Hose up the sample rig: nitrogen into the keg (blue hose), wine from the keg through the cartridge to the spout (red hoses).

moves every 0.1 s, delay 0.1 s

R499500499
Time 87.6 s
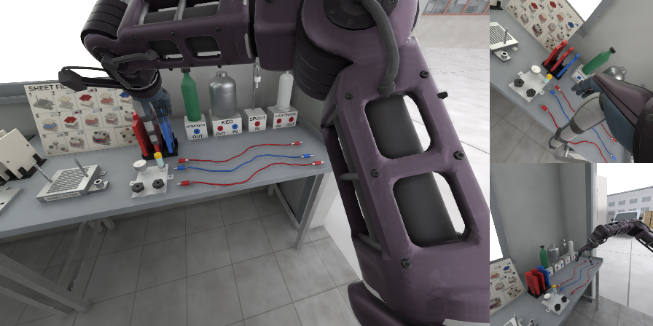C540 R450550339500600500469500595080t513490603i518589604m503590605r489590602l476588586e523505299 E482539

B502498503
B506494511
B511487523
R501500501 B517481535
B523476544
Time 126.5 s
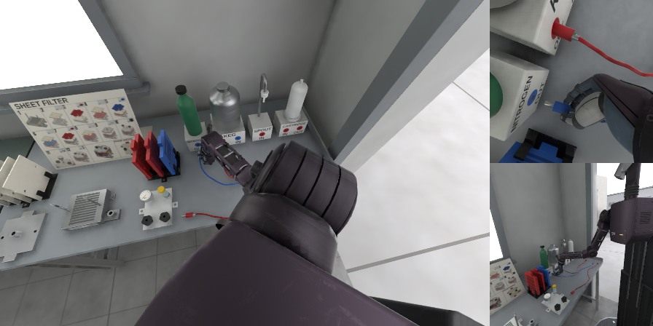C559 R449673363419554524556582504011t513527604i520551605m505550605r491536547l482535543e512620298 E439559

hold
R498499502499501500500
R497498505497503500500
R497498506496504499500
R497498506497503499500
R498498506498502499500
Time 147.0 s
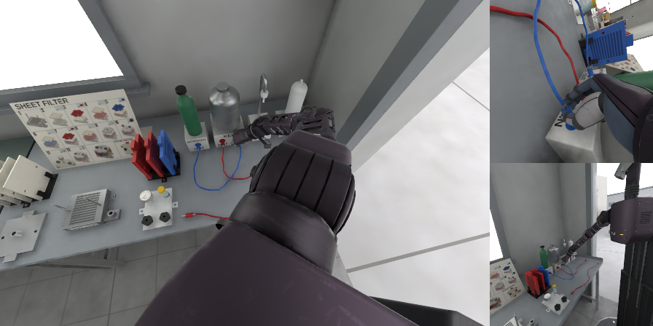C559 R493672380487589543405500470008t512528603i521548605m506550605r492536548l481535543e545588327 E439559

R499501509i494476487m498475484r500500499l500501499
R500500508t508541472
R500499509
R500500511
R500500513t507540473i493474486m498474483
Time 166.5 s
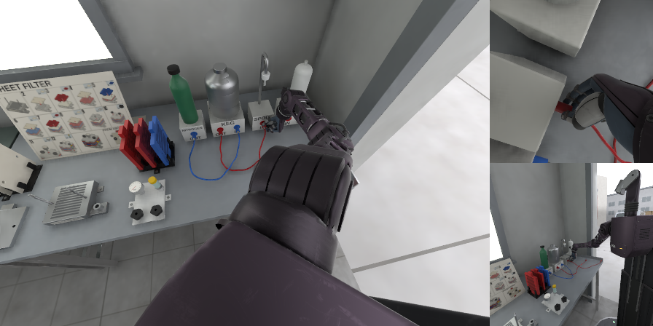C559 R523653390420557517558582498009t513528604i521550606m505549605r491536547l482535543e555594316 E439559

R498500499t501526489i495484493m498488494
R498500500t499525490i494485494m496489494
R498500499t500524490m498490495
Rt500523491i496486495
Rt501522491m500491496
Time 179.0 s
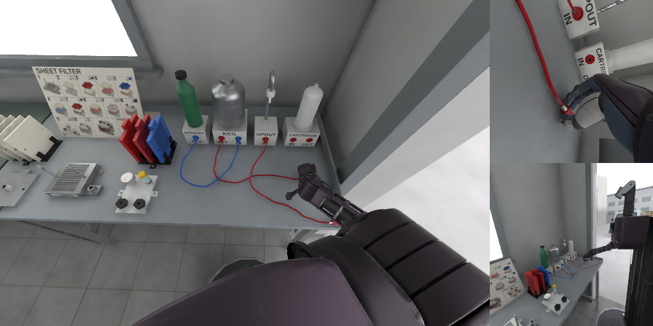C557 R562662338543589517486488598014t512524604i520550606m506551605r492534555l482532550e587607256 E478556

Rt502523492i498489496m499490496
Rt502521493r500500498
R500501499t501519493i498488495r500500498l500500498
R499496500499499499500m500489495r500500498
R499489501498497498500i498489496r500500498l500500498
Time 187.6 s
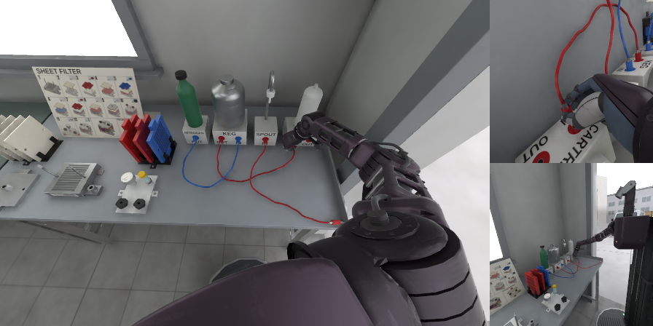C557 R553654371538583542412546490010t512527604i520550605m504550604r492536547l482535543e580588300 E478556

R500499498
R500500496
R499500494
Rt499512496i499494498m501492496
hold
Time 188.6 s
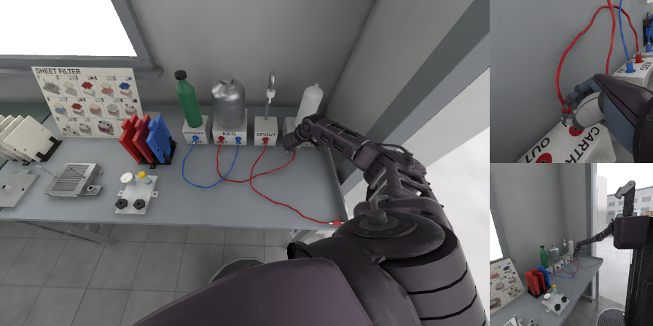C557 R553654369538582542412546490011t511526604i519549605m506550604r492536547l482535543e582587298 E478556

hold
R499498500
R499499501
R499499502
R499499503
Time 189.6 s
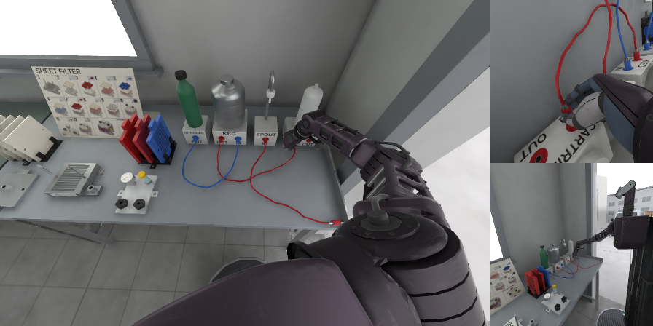C557 R553653372538582542412546490011t511526604i519549605m506550604r492536547l482535543e580587299 E478556

Rt500517494i499494498m499491496
Rt501519493i499493498m499490495
R500500501t502524490i499489496m499487493
R501500502t505537480i497482492m498480489l500500501
R501499504t506542472i496478489m497477485
R501499506t506543472i495478489m497476485
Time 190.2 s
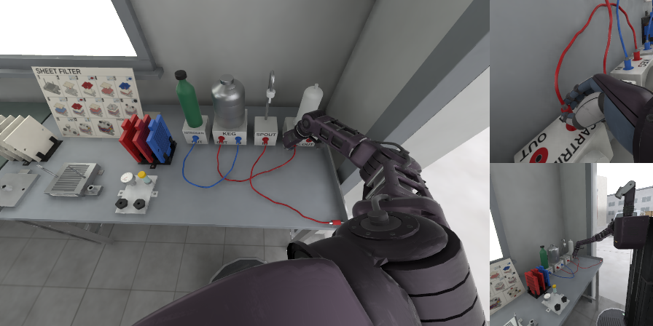C557 R553653372538582542412546490009t512528604i521549605m506550604r492536547l482535543e580587300 E478556

R502499508t507542472i495477488m497475483
R502499510m498474483l500500499
R502498509
R502498511
R502499513
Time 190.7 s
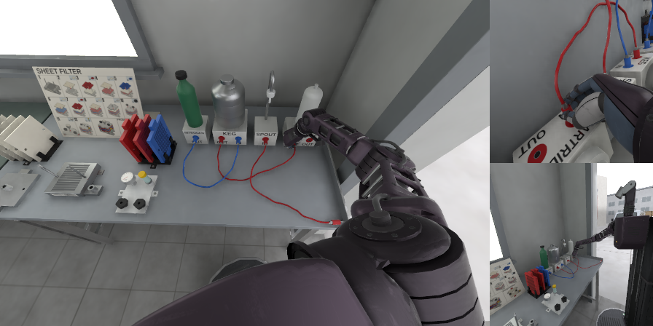C557 R554653374538583541412546490008t511529603i521549606m505551605r492536547l481535543e578587302 E478556

R503499515t508541472i494475487m498476486
R503499516
hold
hold
hold
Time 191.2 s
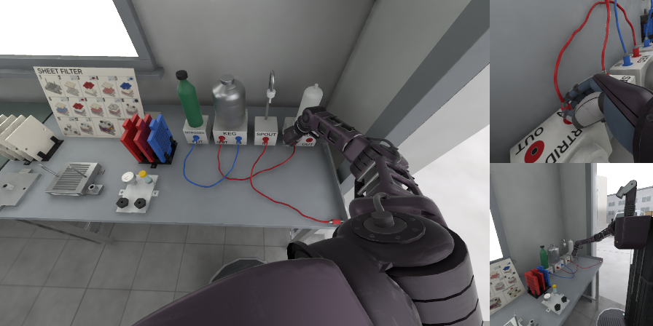C557 R554653377538583541412546489008t514531603i522551606m506552606r492536547l481535543e576588305 E478556

R502500507t505535479i493476489m498478488
R501501502t503530484i494479491m498480490
R500501499t503526487i494481492m498482492
R498502497t503524489i496483493m499484493
R498501498t505523489i499484493m502486493
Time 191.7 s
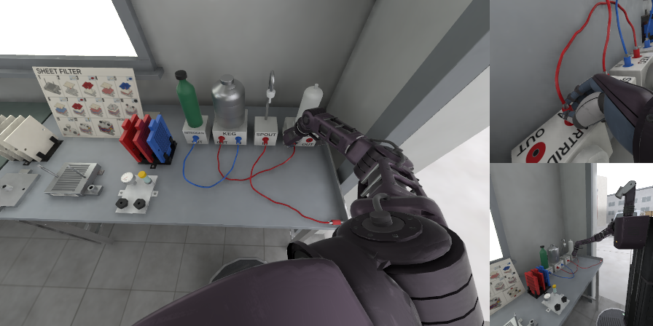C557 R554653374538583542412546489008t510530603i517550606m500551605r492536547l481535543e577588302 E478556

R498500498t506523490i500486494m504488494
Rt504523490i496485494m501486494
Rt503523491i496486495m500487495
hold
Rt504522492
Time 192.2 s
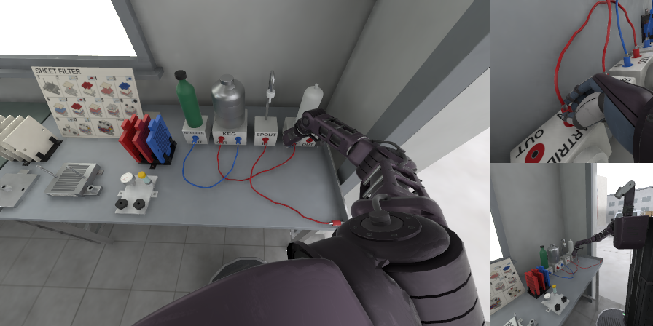C557 R553653374538582542412546490009t511527604i520549606m504550606r492536547l481535543e578587300 E478556

Ri497487495m500488494
R500501497t503515495i498493497m500494496r500499501l501500501
Rt502502499i499504499m500504499r500497503l501498504
R500500497t501492500i500512500m500511500r500498507l500499505
R499499496500500500500t501490500i500513499m500511500l500498506
R498496495503500500500t501490500
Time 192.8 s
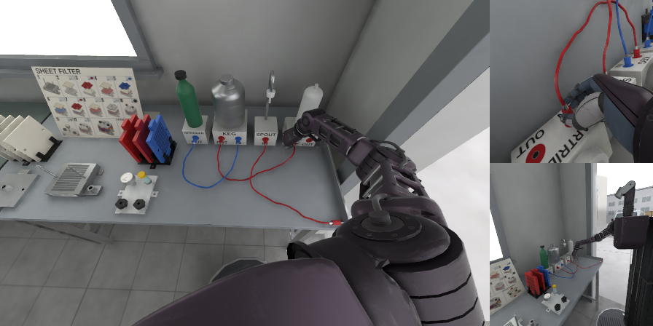C557 R553653374538582542412546490020t512523604i520555606m506556605r492533552l482534547e578587301 E478556

R496492492506500500500t500496500i500503500r500500502
R495488488510501500500
R494486485512503501500t500501500
R496487483514505504500m500499500
R498490483516507506500
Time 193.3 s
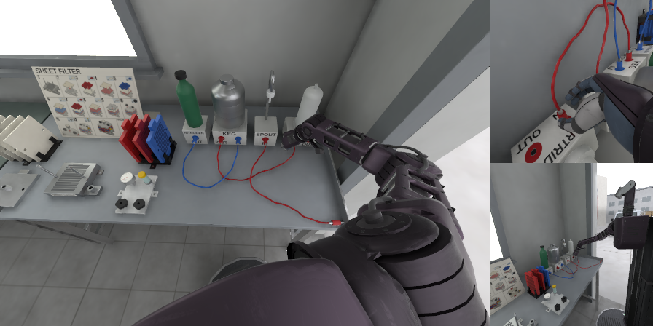C557 R551648369539575553411546500032t513517604i520561606m506562605r492533555l482533550e586585295 E478556

R499492483516508507500
R499494484515508507500
R500496486515508508500
R501497487515509508500
R502498487514510508500
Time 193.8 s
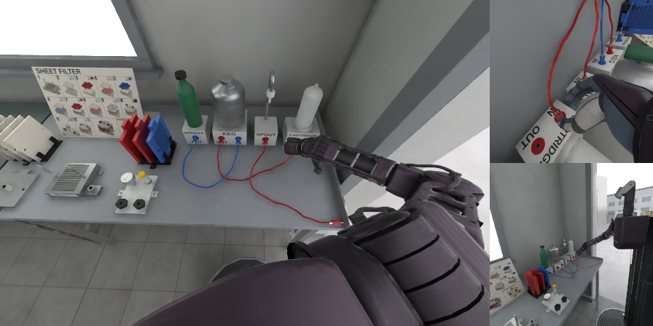C557 R551645361539563567408530524031t513517604i520561606m506561605r492533555l482533550e596584282 E478556

R503498487514510508500
R504499487514510508500
R504500486514510508500
R504500485514511509500
R505500484513511509500
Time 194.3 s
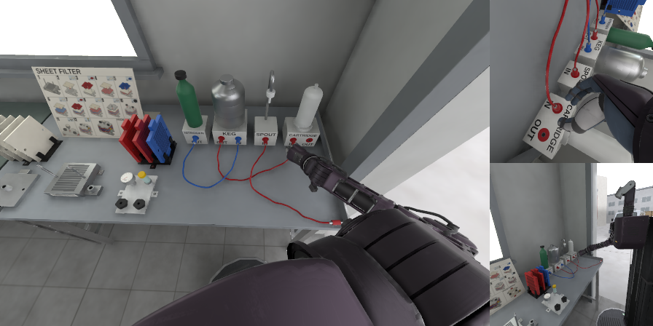C557 R553643355542552574411507546031t513517604i520561606m506561605r492533555l482533550e594598263 E478556

R506500482512512510500
R506500480510512510500
R507501477509513511500
R507500475507513511500
R509500473505514512500
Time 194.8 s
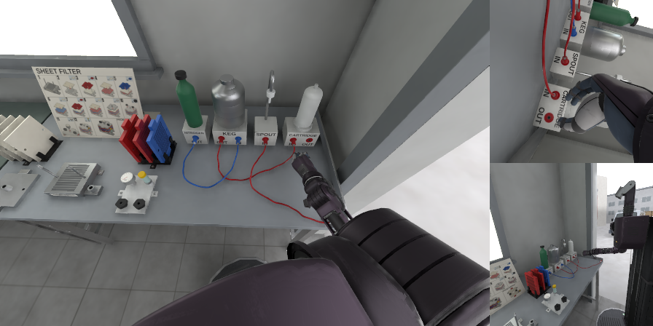C557 R558643344549547573425480563031t513517604i520561606m506561605r492533555l482533550e577614238 E478556

R510501471504514512500
R511501469502514513500
R511501467500513513500
R512501466498512513500
R512502465496513514500e490489471
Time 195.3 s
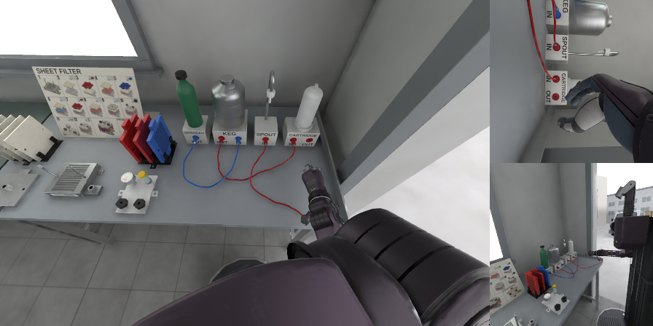C557 R565644326554558561451462579031t513517604i520561606m506561605r492533555l482533550e557616215 E478556

R513502465494513513500e499486473
R513503465493513512500e506482475
R513504465492512511500e510480478
R512505467491512510500e509481480
R512507468488512509500e510483484
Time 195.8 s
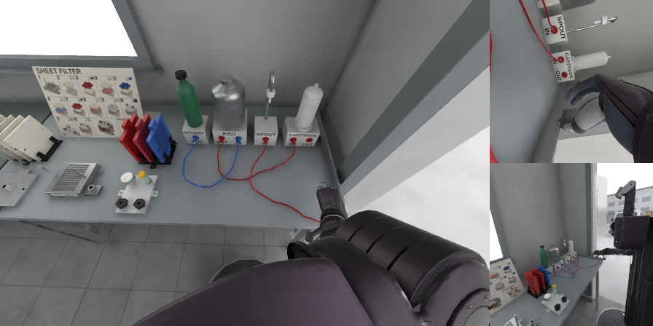C557 R572646306550577540480466592031t513517604i520561606m506561605r492533555l482533550e560606202 E478556

R511508471487511508500
R509508475486509506500
R507507480487507504500
R505505487490504502500
R503504491493503502500
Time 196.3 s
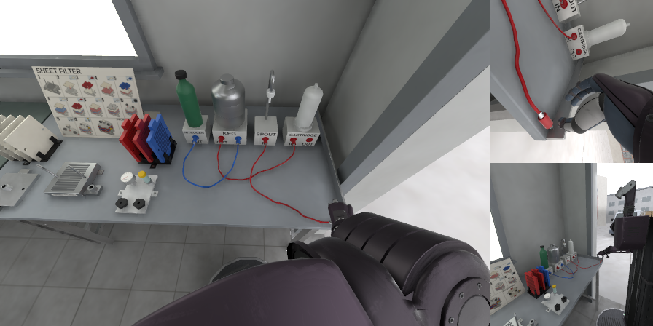C557 R577650293546588514496486599031t513517604i520561606m506561605r492533555l482533550e565600199 E478556

R501502496496502501500
hold
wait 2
R499500500
R499501500
R499506501
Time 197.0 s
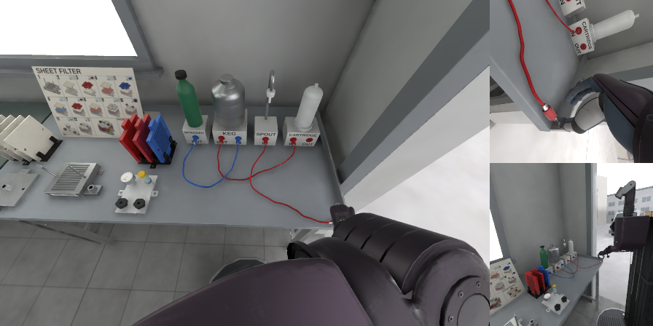C557 R577651292545588511498489599031t513517604i520561606m506561605r492533555l482533550e566600199 E478556

R499512502
R499518502
R499521502
R499518502
R499514501
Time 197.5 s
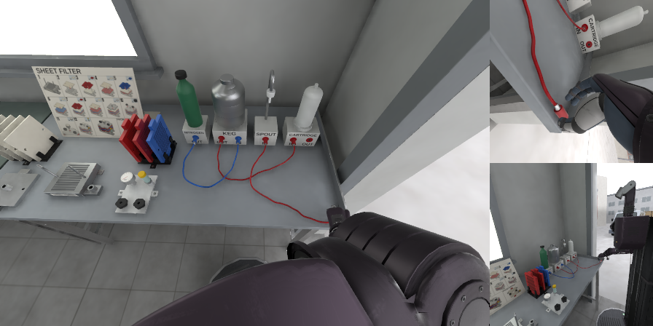C557 R578660292545588511498489599031t513517604i520561606m506561605r492533555l482533550e563603201 E478556

R499509500
R499505500
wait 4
R499501501i499500500
hold
hold
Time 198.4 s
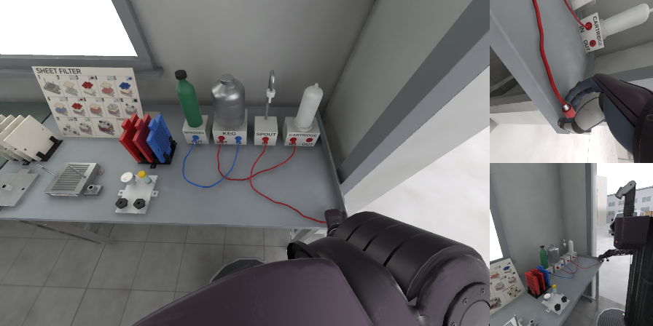C557 R578662292545588511498489599030t513517604i519561605m506561605r492533555l482533550e562604201 E478556

Ri500501500
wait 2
Rt500505500i501495500m500495500
R500500501
Rm500495500
R499501500500501500500t500504500i500494500m500495500
R499501500t500504500i500494500m500495500
R499501500500500500500t500501500i500493500m500495500
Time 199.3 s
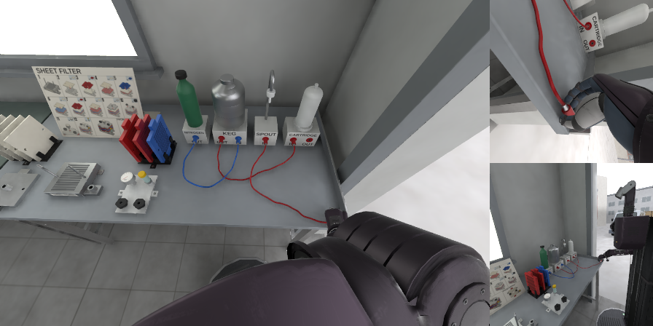C557 R578662293545588511499488599021t513522604i520558606m506555605r492533555l482533550e562605201 E478556

Rt500499500i500492499m500495500
Ri500492499m500497500
Rt500499500i500492499m500501500
Ri500493500
Ri500493500
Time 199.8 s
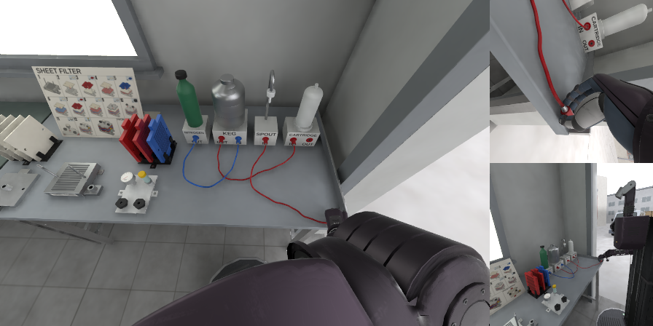C557 R578662293545588511499488599016t513521605i520549606m506550606r492533555l482533550e562605201 E478556

Rt500505499i499496498m500497499
Rt501514497i498494497m499493498r500501499l501501499
Rt502521494i497490495m499490496r500500497l501500498
Rt502522493i497488495m499491496l501500498
Ri498487495m500490495r500500498l500500498
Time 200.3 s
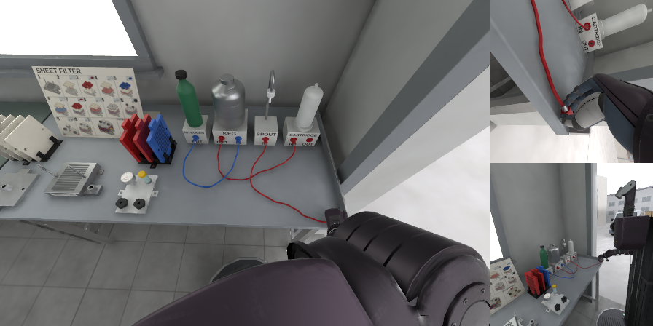C557 R578662293545588511499488599011t513524604i520548606m505549605r492534554l482533549e562605201 E478556

Rr500500498l500500498
Rm499489495r500500498l500500498
Ri497489495r500500498
Rr500500498l500501498
hold
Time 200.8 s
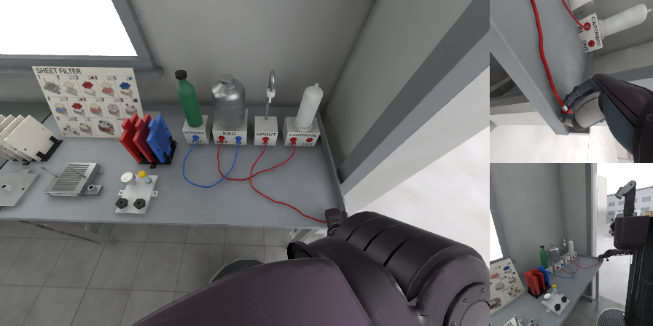C557 R578662293545588511499488599010t513525604i521546606m504548605r492534551l482533546e562605201 E478556

Rr499501498l500501498
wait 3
Rr500501499l500501499
R500499500
R500494502499498499500
R500486505498495498500
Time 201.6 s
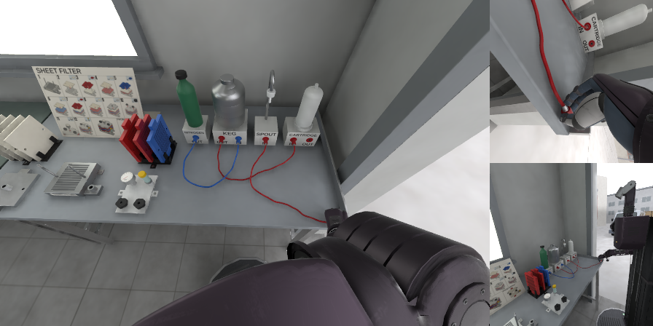C557 R578662293545589511498488599010t513525604i520546605m504548605r491535547l482535543e563604201 E478556

R499478509497491497500
R497476515496488496500t500521493m501492496r500501500
R496477521495485495500
R496482525494483495500t499518494i498490497m501493497
R495485527494482495500t500515495i498492497m500494497
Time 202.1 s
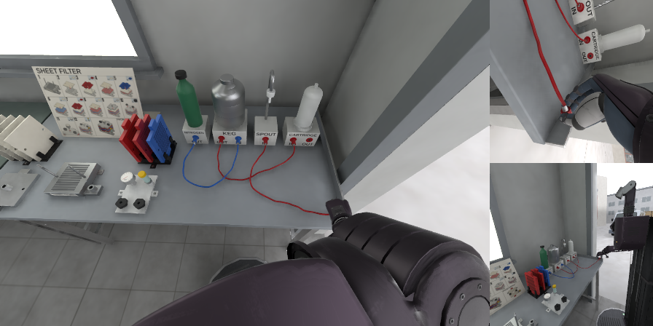C557 R577652299548587514481495598009t512525605i520546605m505548605r492536547l482535543e576599207 E478556

R495489528495482495500
R495492528495482495500
R495494528495482495500
R495495528494482495500e530478547
R496497529494482494500e526476549
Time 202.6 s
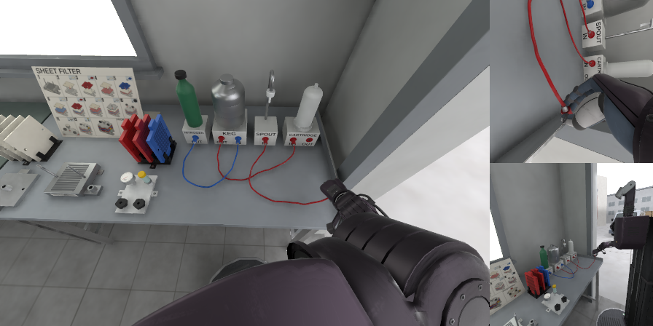C557 R575647313550584522450507586010t511525604i520546606m506549605r492536547l482535543e596592227 E478556

R496498528495483495500t502514496m499492497e520476548
R495498528495483495500t502516495m499492496
R495499528494483495500t502515496
R495500528494482495500t502516495
R495501528494482495500t503518494i498491496m500491496
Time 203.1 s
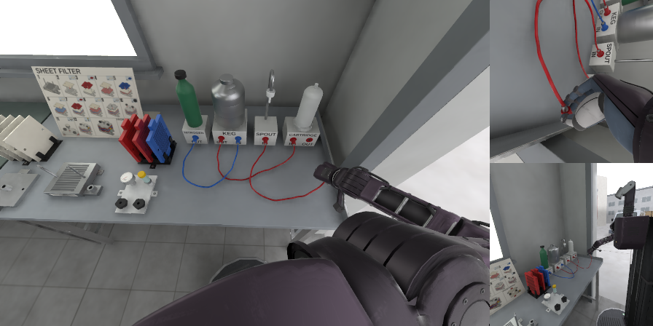C557 R574646328550581529427522565010t512525604i520546606m505548605r492536547l482535543e606579253 E478556

R495501528495482495500t503520493i497490496
R496502528495482495500t503521492m499490495e494473546
R498503527494483495500e491488535
R499503527494483495500t502520493i498488495
R497505527495483495500
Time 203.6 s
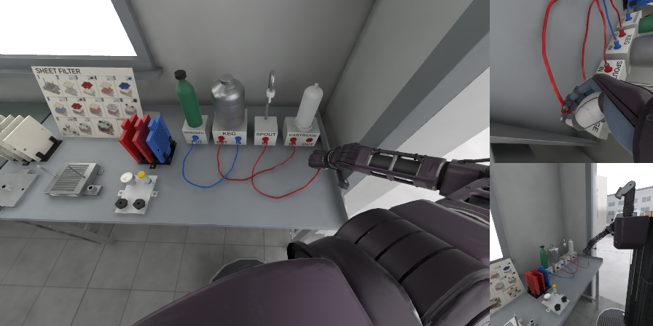C557 R572647344547580537413536533009t512526604i520547606m505548605r492536547l482535543e604567278 E478556

R495508526495482495500
R494510524495483495500
R495511521496484496500
R496510516496487497500
R497507510498491497500
